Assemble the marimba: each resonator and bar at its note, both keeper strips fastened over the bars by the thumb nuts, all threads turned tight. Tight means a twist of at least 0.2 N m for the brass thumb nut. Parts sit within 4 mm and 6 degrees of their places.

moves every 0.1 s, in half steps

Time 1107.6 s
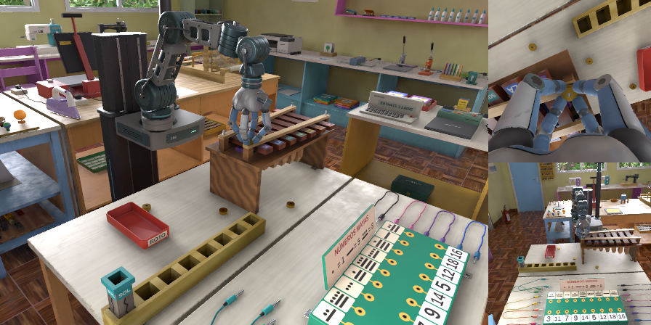C525 R510595494500600500405500532022t500479656i520500656m500520656r479500657e451522536

R501500498500510500500t500519490i471496482m499474485r530496481
R501500498i472496483m499474485r531496481
Ri472496483m498475485r531496481
Rt500510496i485498493m499487494r516498492
Rt500501500i501500500m500501500r500500499
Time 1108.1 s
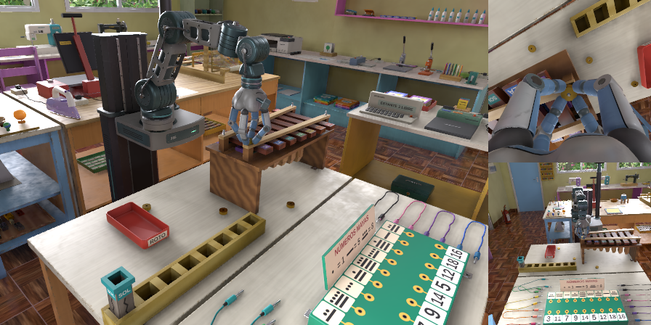C525 R510595494500600500406500535023t500478656i520500656m500520656r479500657e451522536

Rt500498500i502500500m500502500r498500500
Rt500496500i504500500m500504500r497500500
Rt500494500i507500500m500507500r494500500
Rt500494500i507500500m500508500r493500499
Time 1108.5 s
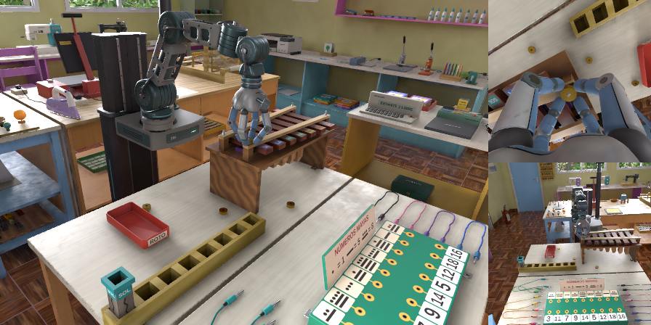C525 R510595494500600500407500536032t500473657i524500656m500524656r474500658e451522536

Ri505500501m500506501r495500500
Rt500499501i503500501r498500500
Rt500500501
hold
hold
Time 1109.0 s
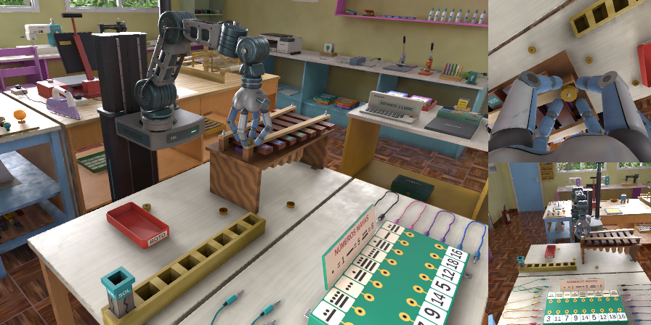C525 R510595494500600500407500536041t500470658i529500657m500530657r469500657e452522536

R481472500499498502500t500498500i503500500m500502500r498500500
R457448497499494502500
R428454495496490502500m500502500
R408480492497486505500e434484518
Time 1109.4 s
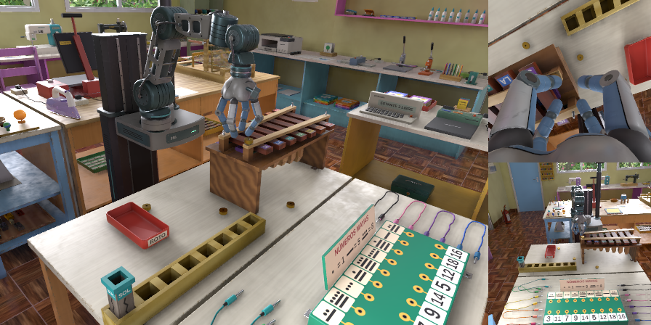C525 R499588493499600498405500532045t500468658i532500657m500532657r468500657e445519538

R403510493497484505500
R404534492497486505500
R411554492497486505500
R419566494497488505500
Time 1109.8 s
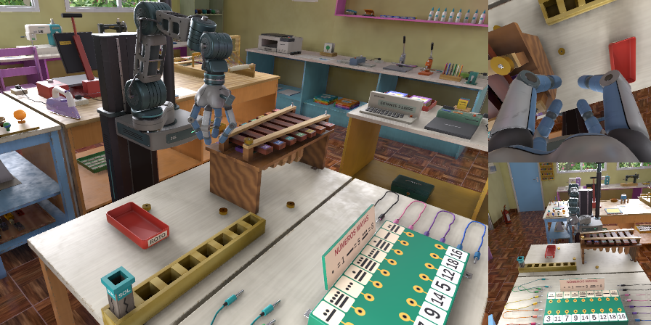C525 R480596491496600495402497521045t500468658i532500657m500532657r468500657e431516541

R422572493497488505500
R423572494497488505500
R426574494497490505500
R426574494497490505500
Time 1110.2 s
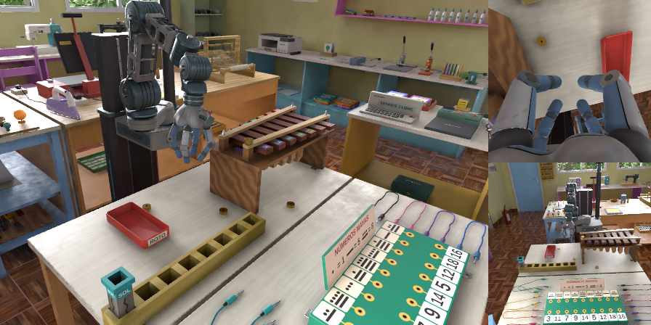C525 R463612489493599493401494513045t500468658i532500657m500532657r468500657e424516542

R426574494498490503500
R426574494498490503500
R425574496497488505500
R425574496497488505500
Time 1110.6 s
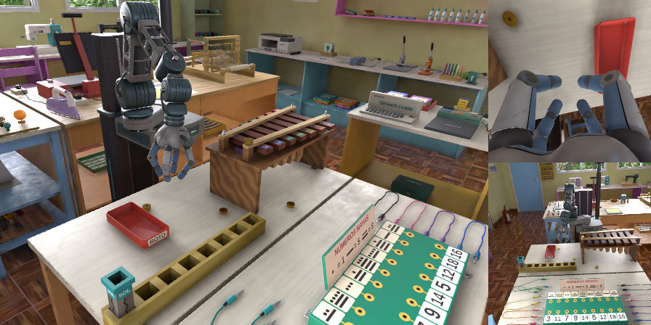C525 R448627488490599490401491505045t500468658i532500657m500532657r468500657e421517539

R425574496498490503500e484514473
R429572493496490502500e484518469
R437562496496490502500
R450550497498492503500
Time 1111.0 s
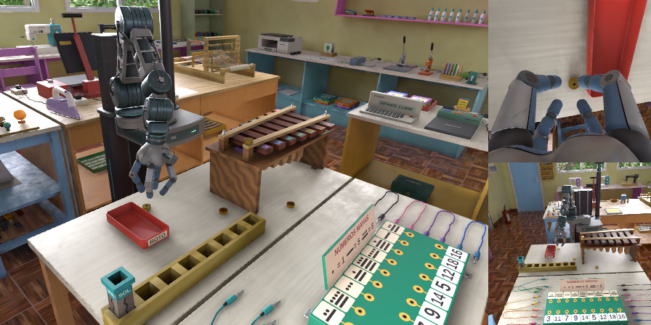C525 R433642487489599488401489498045t500468658i532500657m500532657r468500657e418520533

R471528498
R488510500
hold
hold
hold
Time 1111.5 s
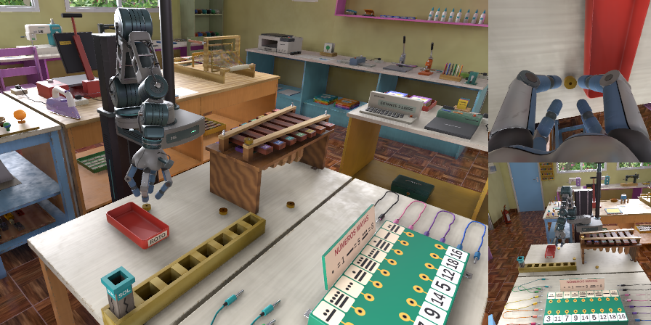C525 R431644487488599488401488497045t500468658i532500657m500532657r468500657e418521531

hold
Rt500501500
Rt500505498i493500498m500493498r507500498
Rt500502500i498500500m500498500r503500500
Rt500505498i492500497m500492497r508500497
Rt500499501i502500501m500501501r499500501
Ri502500501
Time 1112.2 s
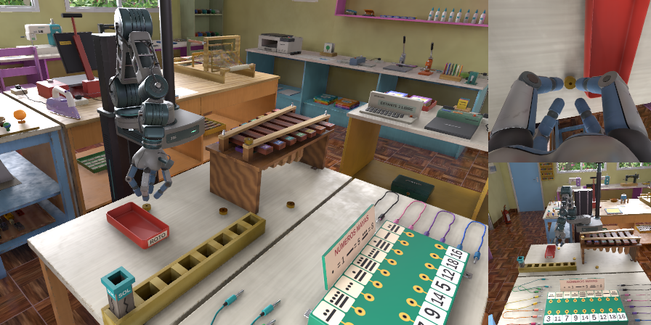C525 R431644487488599488401488497037t500472657i528500656m500527656r473500656e418521531

Ri503500502
hold
hold
R501514498
R501526498
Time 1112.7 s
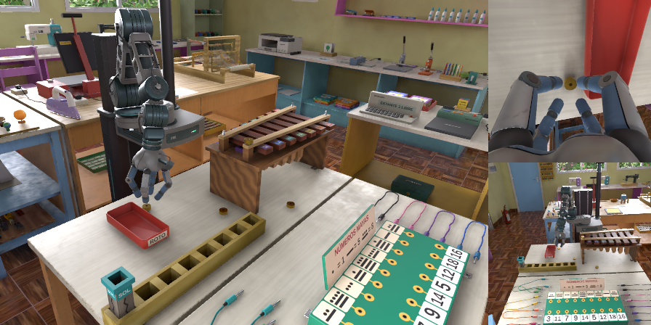C525 R431646487488599488401488497040t500470658i530500658m500529658r471500657e418521530

R501534498
R500534500
R500530500
R500524500
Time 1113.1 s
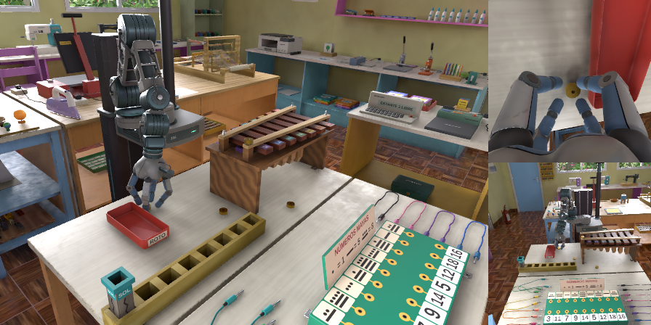C525 R431653486488599488401488497040t500470658i530500658m500529658r471500657e422525525

R501514503
R502504504502500497500
R506502509507500493500
R508504510512500489500
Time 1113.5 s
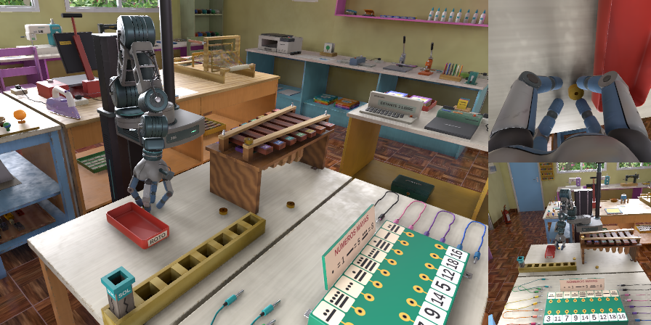C525 R432654488492599491400491497040t500471657i530500658m500530658r471500657e422526524

R510504511515500488500
R509504508515498488500
R500502500509500489500
R489502491506500494500t500499500
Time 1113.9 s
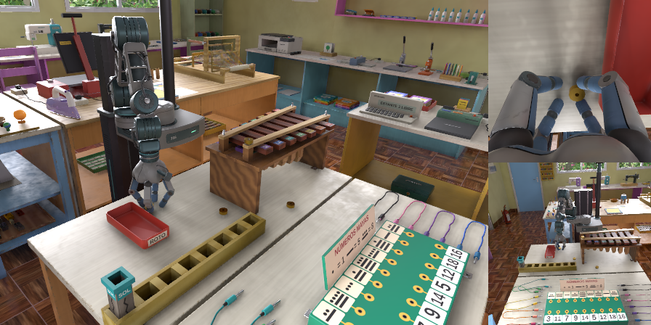C525 R433655489499600499400499496040t500470658i530500658m500530658r471500657e418527522

R490500489502500497500
hold
hold
hold
Rt500505500i495500500m500495500r505500500
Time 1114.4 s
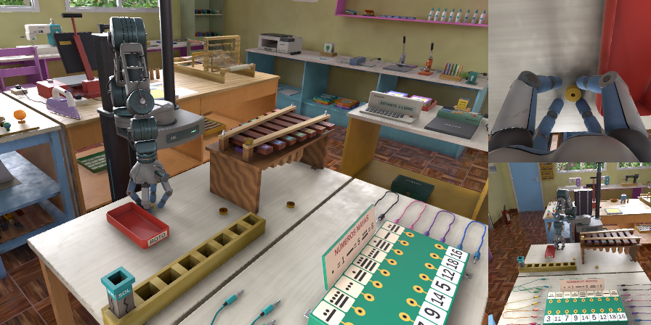C525 R432655488500600500400500496041t500470657i530500658m500530658r471500657e416527521

hold
Rt500505500i494500500m500495500r505500500
Rt500505500i494500500m500495500r505500500
Rt500505500i499500500m500499500r505500500
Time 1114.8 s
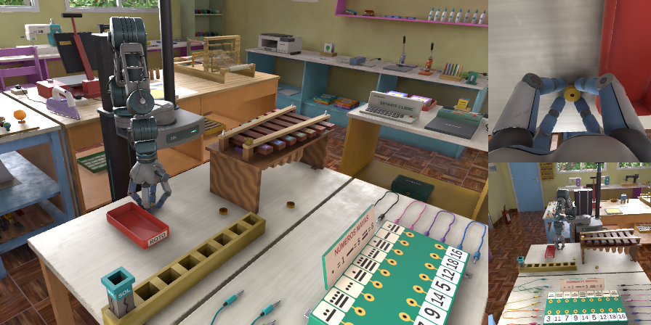C525 R432655488500600500400500496030t500476658i525500658m500525658r476500657e416527521

Rt500505500r505500500
Rt500505500i501500499m500500499r505500500
Rt500505500r505500500
Rt500500499r503500500
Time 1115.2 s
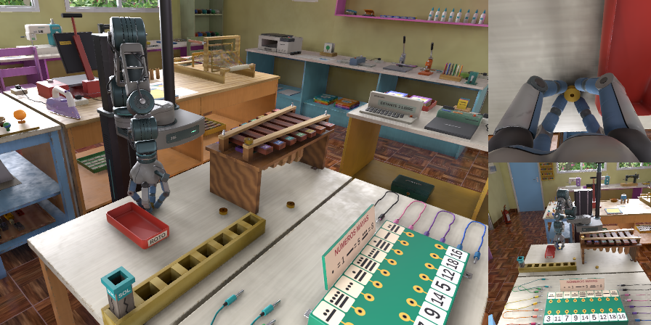C525 R432655488500600500400500496025t500482658i526500658m500526658r481500658e416527521

Rt500505497i489500496m500488496r508500496
Rt500511494i480500491m500479490r517500490
Rt500515492i474500487m500474486r523500486
hold
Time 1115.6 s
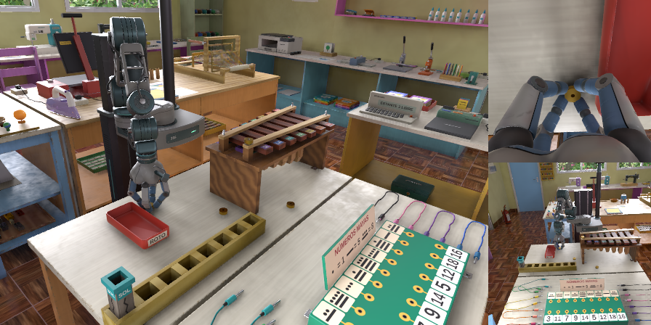C525 R432655488500600500400500496021t500484656i524500657m500524657r484500657e416527521

Rr521500488
Rm500475488
Rt500512494m500475487
hold
